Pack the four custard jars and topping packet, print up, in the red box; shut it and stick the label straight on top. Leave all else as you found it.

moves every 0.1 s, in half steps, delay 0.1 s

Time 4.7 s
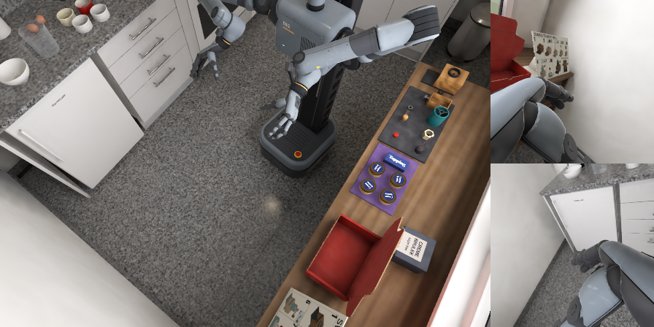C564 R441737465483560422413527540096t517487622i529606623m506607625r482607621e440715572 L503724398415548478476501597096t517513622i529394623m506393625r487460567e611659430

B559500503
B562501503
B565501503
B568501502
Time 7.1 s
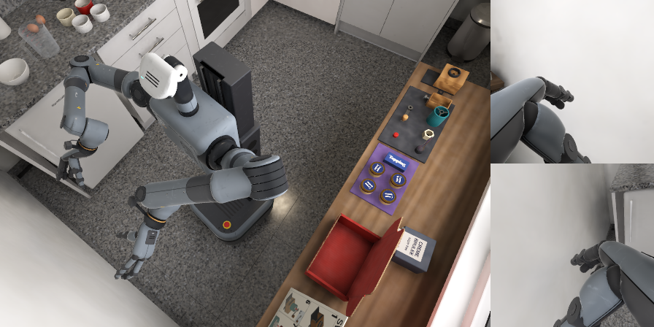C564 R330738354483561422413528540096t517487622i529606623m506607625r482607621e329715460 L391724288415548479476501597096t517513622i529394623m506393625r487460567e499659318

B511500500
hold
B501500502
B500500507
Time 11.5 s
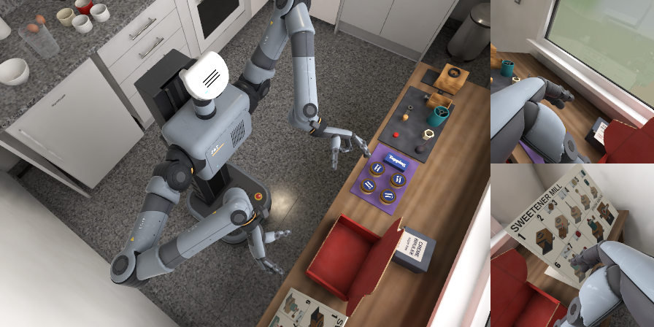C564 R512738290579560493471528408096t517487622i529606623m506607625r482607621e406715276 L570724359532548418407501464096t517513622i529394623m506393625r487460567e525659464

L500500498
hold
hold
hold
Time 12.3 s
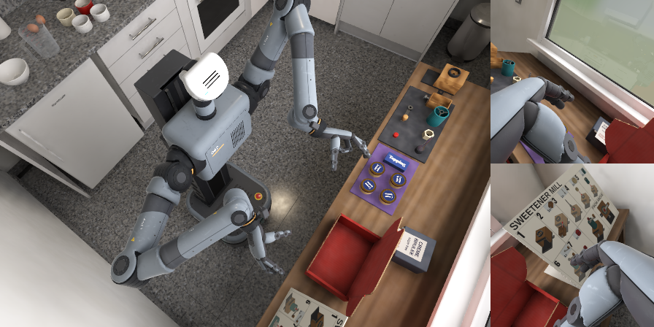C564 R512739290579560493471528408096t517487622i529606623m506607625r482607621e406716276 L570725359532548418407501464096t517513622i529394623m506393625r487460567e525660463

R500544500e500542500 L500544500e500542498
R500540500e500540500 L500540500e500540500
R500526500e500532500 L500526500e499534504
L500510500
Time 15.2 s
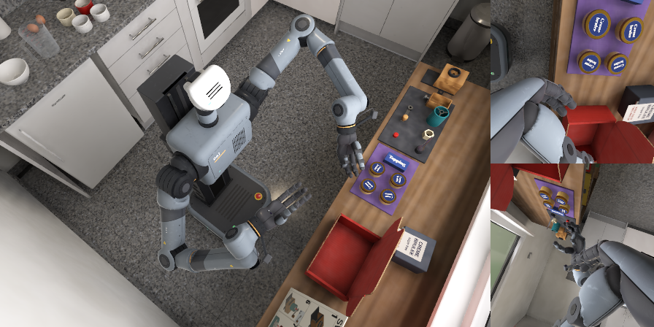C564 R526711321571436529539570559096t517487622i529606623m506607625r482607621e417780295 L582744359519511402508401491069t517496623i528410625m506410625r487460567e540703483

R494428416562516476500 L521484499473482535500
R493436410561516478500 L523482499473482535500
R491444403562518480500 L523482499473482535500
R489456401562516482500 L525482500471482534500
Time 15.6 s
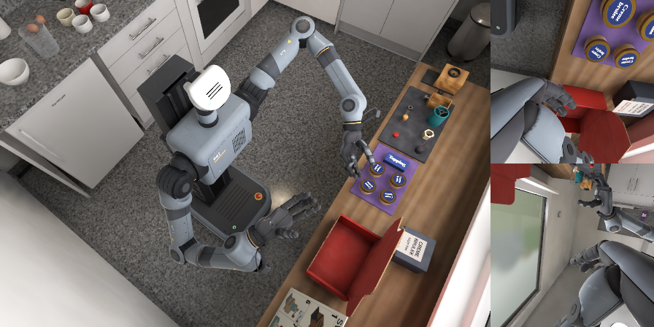C564 R525694301559420487556530577096t517487622i529606623m506607625r482607621e424787302 L587739359530497405535407513069t517496623i528410625m506410625r487460567e540706485

R487466400564514483500 L527480498471480536500
R489478401565514485500 L531482499472478536500
R492490405564512489500 L533482502472478536500
R497502413566508491500 L534482504472478536500e499506504
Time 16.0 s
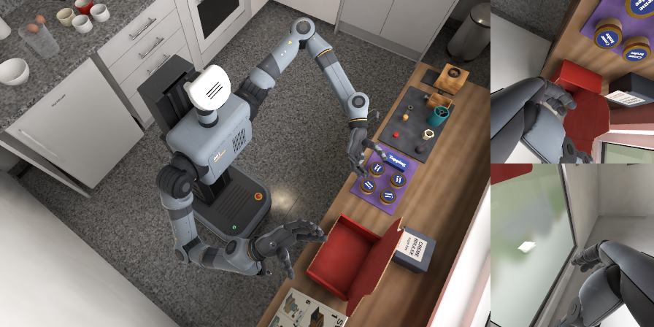C564 R522687277547431444566485574096t517487622i529606623m506607625r482607621e427786301 L594735359546488412554425538069t517496623i528410625m506410625r487460567e540708486

R502510418565506493500 L536484503472476538500e501508502
R505520429565504497500 L540490504473474541500
R513530439567502502500 L542490504473474541500
R520540453566498506500 L544498507477472544500
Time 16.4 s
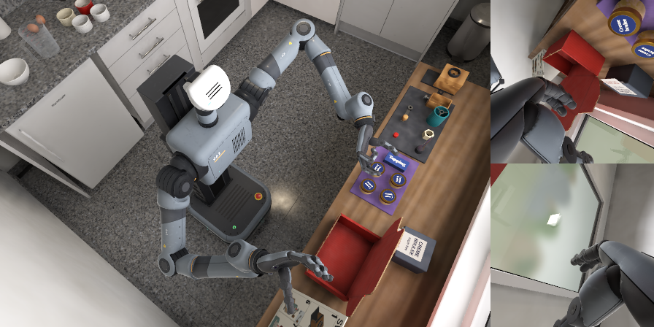C564 R522691258541465416567449554096t517487622i529606623m506607625r482607621e417772288 L603731360565488425564454562069t517496623i528410625m506410625r487460567e541710486

R523546466566496510500 L546504505478470546500
R525548481565492514500 L545510503480470547500
R526552494564490518500e494438474 L543518502484470550500
R522552510563490522500 L538530503487470554500
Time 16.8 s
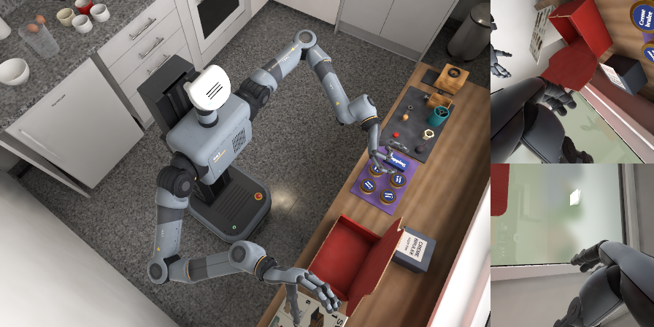C564 R527703249545513411571434526096t517487622i529606623m506607625r482607621e415760281 L613733362581502441558488580069t517496623i528410625m506410625r487460567e544725487

R518552521560488525500 L533540502491470555500e513580479
R509552529556486530500 L522550501498474557500e517556471
R500550533553488534500 L509558496504476561500e516530475
R487546536551490535500 L494564492508480562500e521506472
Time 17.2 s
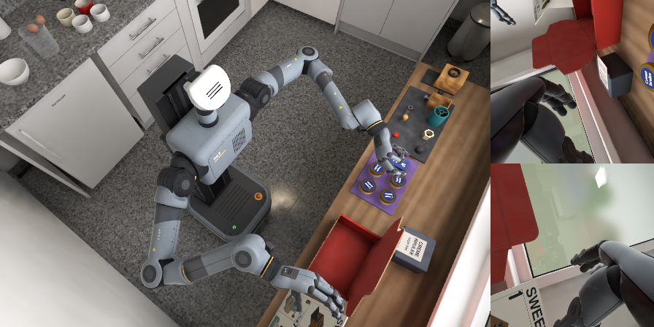C564 R531716254544558432582442504096t517487622i529606623m506607625r482607621e414748277 L621743363584535458539515591069t517496623i528410625m506410625r487460567e548741482

R474542537546492538500 L480568491514484561500e520496476
R459536533541492541500 L463566491520492561500
R450530527537494542500 L447562489524498562500
R443524521531498541500 L436552492525504556500
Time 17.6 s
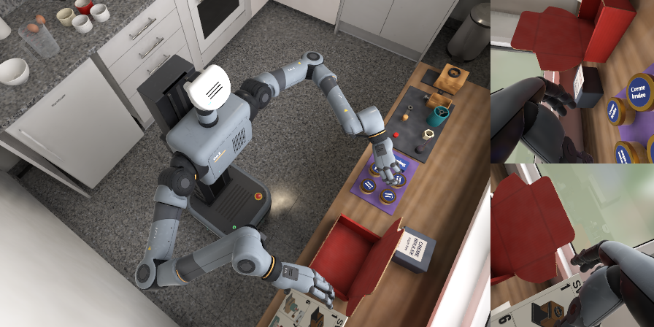C564 R525727262526588459595469493096t517487622i529606623m506607625r482607621e414738275 L616759361562574472520519596069t517496623i528410625m506410625r487460567e553741476

R443518515526500535500 L435540494523508547500
R456510510518500527500 L451526496519508533500
R474504504510500517500 L472514497512506519500
R489502501 L488506499506504510500
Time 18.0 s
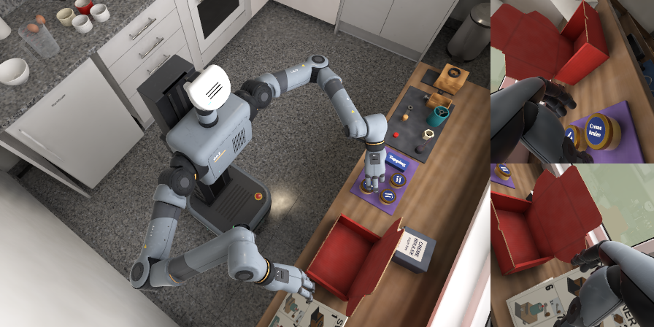C564 R513731266502597477600496491096t517487622i529606623m506607625r482607621e412733275 L602769360531594485520509598069t517496623i528410625m506410625r487460567e557740470

hold
hold
hold
L500500500
L500508498
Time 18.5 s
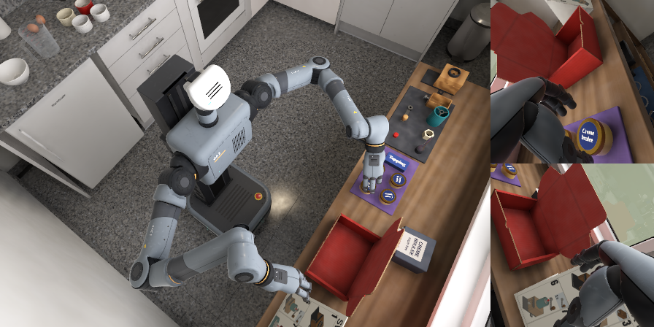C564 R511732267499598479600500491096t517487622i529606623m506607625r482607621e412732274 L600770360526596487521508597069t517496623i528410625m506410625r487460567e557740469

L503524497
L507538498
L509546498
L507544498t500493500i499506500m500506500
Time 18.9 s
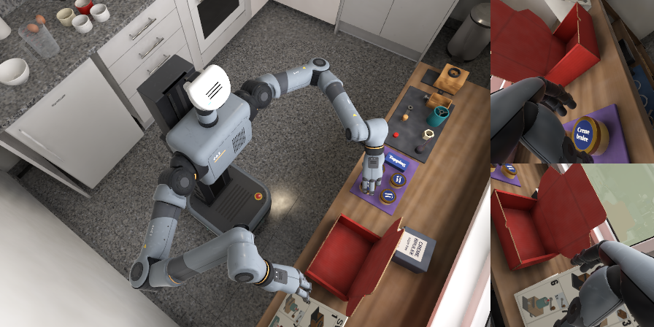C564 R511732266499598479600499491096t517487622i529606623m506607625r482607621e413732274 L601774359526596487521508597069t517496623i528410625m506410625r487460567e557742468

L503536497t500488500i499512500m500511500
R498500500 L502524499t500487500i499512500m500512500
Lt500499500i500501500m500501500
L500502500t500496500i500499500m500501499r500500499
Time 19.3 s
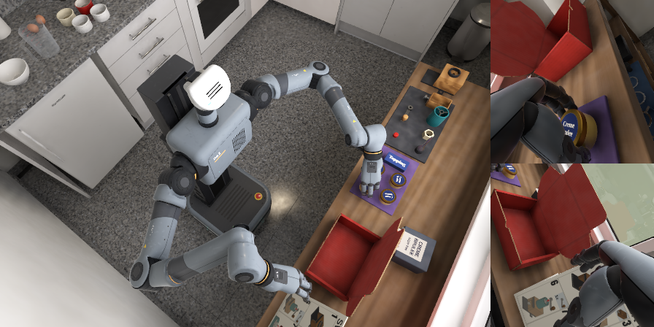C564 R511732266499598479600500491096t517487622i529606623m506607625r482607621e412732274 L602783359526596487521508597051t517487623i527420625m506418625r487460567e557746467

Lt501488499i500504500m500504499r500500497
Lt501481497i499508499m500508498
Lm500508498r500500497
Lt501480497i499511499m500512498r500500497
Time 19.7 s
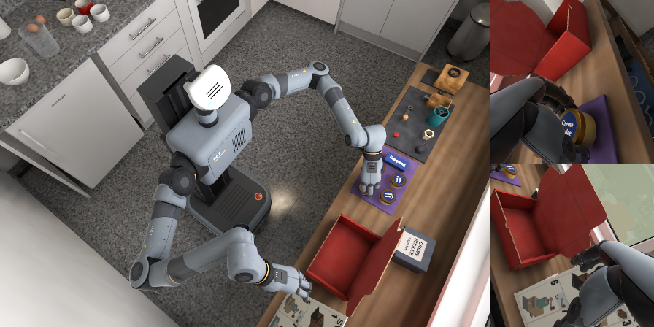C564 R511732266499598479600500491096t517487622i529606623m506607625r482607621e412732274 L602783359526596487521508598049t517485623i527420625m506418624r487460564e557746467

L496490493r500500497
L492472482500504500500r500500497
L486454466498506500500r500500497
L478444447500508500500
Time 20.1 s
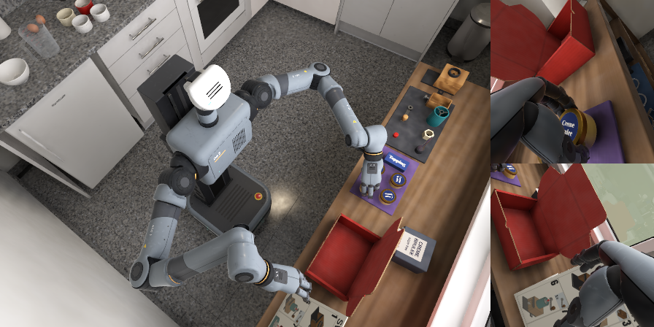C564 R511732266499598479600500491096t517487622i529606623m506607625r482607621e412732274 L601779356526595486523508597049t517485623i527421625m506420624r487460560e558746466

L470442431500508500500t502480497m500509498r500499498
R500500500502500500500 L465446417500508500500
L462454412500510500500
L461462408498510500500r500499499
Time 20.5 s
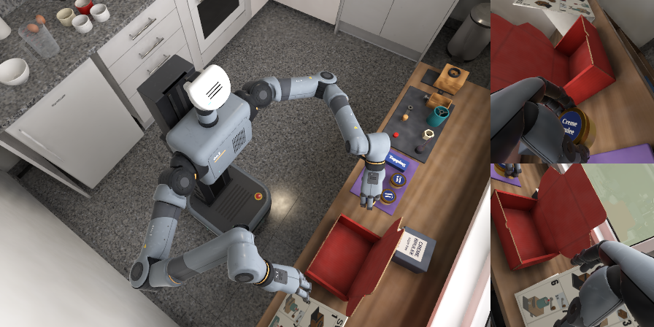C564 R511732267498598480600500491096t517487622i529606623m506607625r482607621e413732274 L594768340525596485529508595048t516485623i527420625m506420624r487459558e563745454

L459470406498510500500
L460478404500510500500
L458486403500510500500
L458494401498510500500
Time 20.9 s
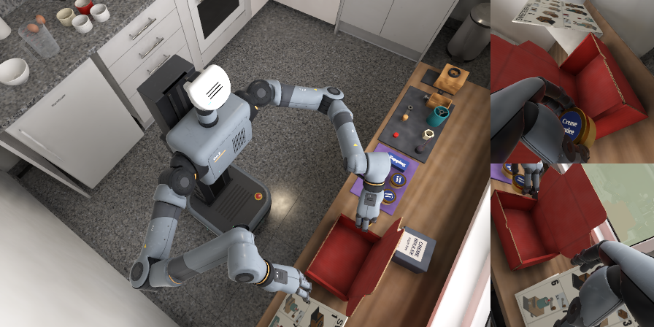C564 R511732267498598480600500491096t517487622i529606623m506607625r482607621e413732274 L585762319523596483536508593048t516485623i527420625m506420624r487458557e567745434

L460500402498510500500
L460506402499510498500e485488412
L460510404499510498500e480484415
L461514406498510500500
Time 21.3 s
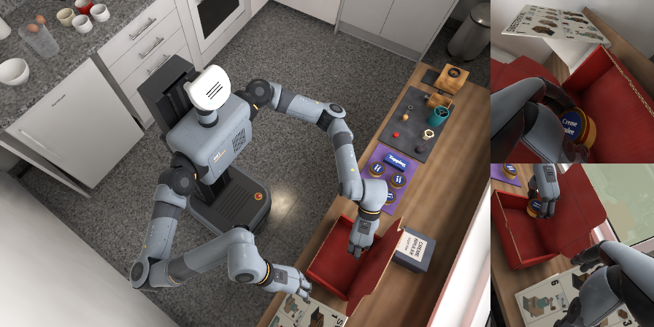C564 R511732267498598480600500491096t517487622i529606623m506607625r482607621e413732274 L576763296522596481544507590048t516485623i527420625m506420624r487458557e565743413

L467514416498510500500
L472512431498508500500
L480506454
L492502482496502499500
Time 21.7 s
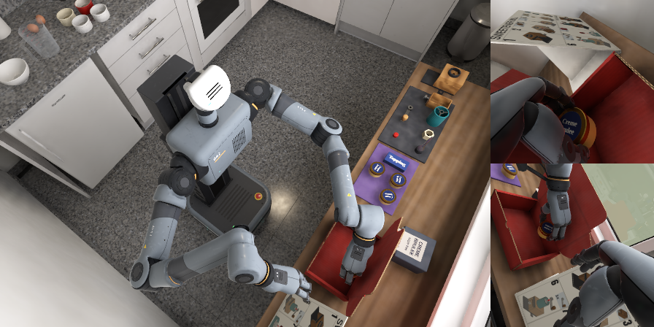C564 R511732266498598480600500491096t517487622i529606623m506607625r482607621e413732274 L569766279521596480549507587048t516485623i527420625m506420624r487458557e558740395

hold
L503500503
hold
hold
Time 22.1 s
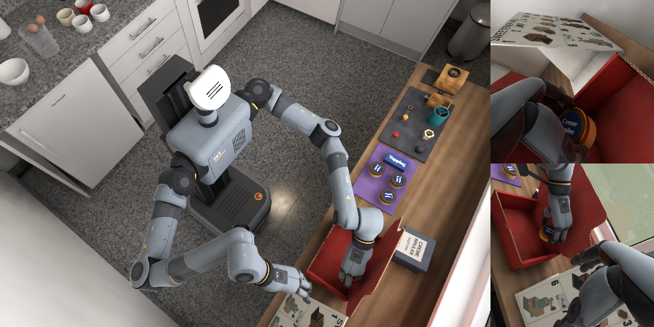C564 R511732267498598480600500491096t517487622i529606623m506607625r482607621e413732274 L569766278521595479550508586048t516485623i527420625m506420624r487458557e557740393

L498518500
L500540502t503480497r500499500
L500554502
R500500500 L500560500
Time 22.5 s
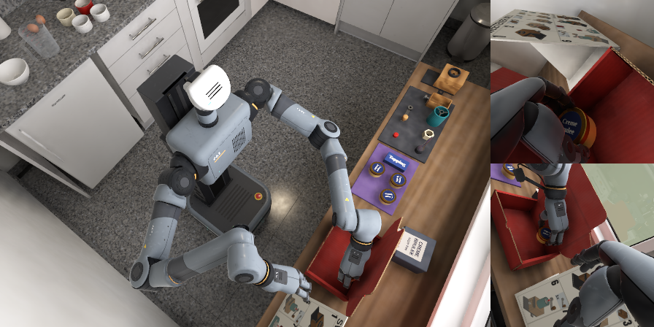C564 R511732267498598480600500491096t517487622i529606623m506607625r482607621e413732274 L569772278521595479550509586048t517485624i527420625m506420624r486457557e556742394

L500554500
L498542501
L498528501500500500500
L500520502t501485498i499508499m500507499
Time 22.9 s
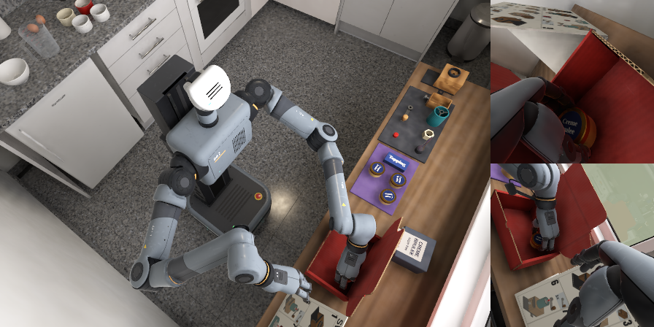C564 R511732266498598480600500491096t517487622i529606623m506607625r482607621e413732274 L569783278521595479550508586048t517485624i527420625m506420624r486457557e555747394

L500510500t501495500i500503500m500502500
Lt501501500i500499500m500499500
L500506500t501501500i500499500
Lt500501500i500498500m500499500
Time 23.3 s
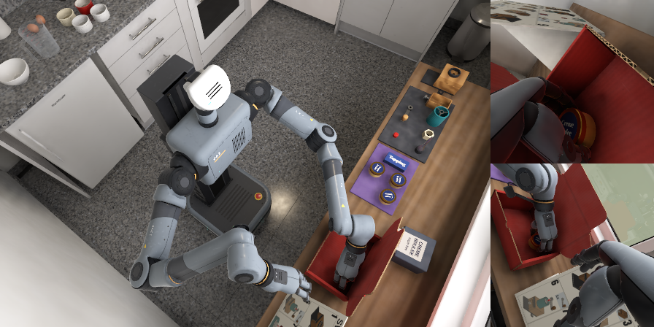C564 R511732266498598480600500491096t517487622i529606623m506607625r482607621e413732274 L569785278521595479550508586051t517487624i527419625m506419625r486457557e555748394

Lt500502500i500498500m500498500
Lt500506500i501494500m500495500r500501501
Lt500509500i501493500m500491499r500501505
Lt500507500m500494500r500502506
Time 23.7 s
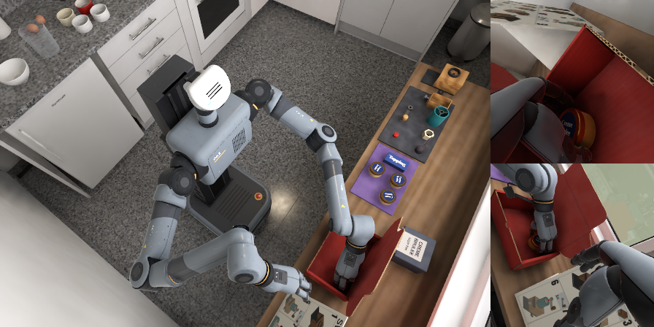C564 R511732266498598480600500491096t517487622i529606623m506607625r482607621e413732274 L569785278521595479550508586060t517491624i527414625m506414625r487458558e555749394

Lt500503500i500498500m500498500r500502506
Lr500501505
hold
Lr500500502
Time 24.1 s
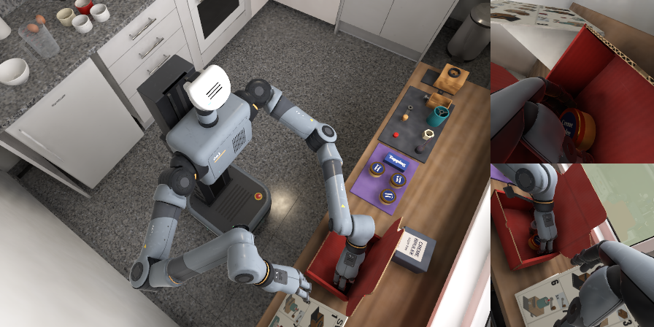C564 R511732266498598480600500491096t517487622i529606623m506607625r482607621e413732274 L569785278521595479550508586068t517496624i527411625m506410625r487460565e555749394

hold
hold
L497474503500498500500t500501500i500499500m500499500
L496450509500496500500
L501436521500494500500
